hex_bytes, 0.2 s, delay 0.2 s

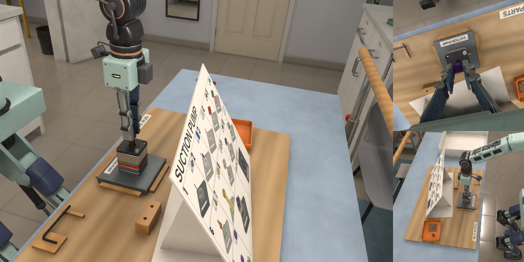R -128 417 641, 0 100 1, 29 -1 96, 21. Base. Camera 569, 3 54 84, 100 -6 0

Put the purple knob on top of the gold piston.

7FC7F9810800800800EE0800800800
